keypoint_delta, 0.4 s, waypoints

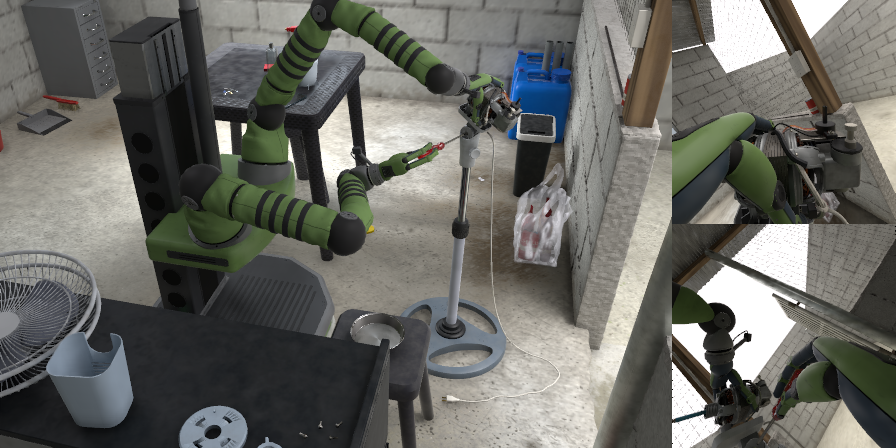R 239 848 1624, 85 -25 46, 37 -33 -87, 11, tips 7 33 147, 22 51 142, 6 68 143. L 419 773 1700, 38 88 29, -64 47 -61, 83, tips 14 8 143, 23 -94 143, 6 -86 143. Camera 1712, -2 56 83, 100 3 0

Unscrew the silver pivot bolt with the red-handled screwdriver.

R503498499502501496494507516t505526496i500500500m500473487 L500496500508493508489508490t502467501i499514502m500519494
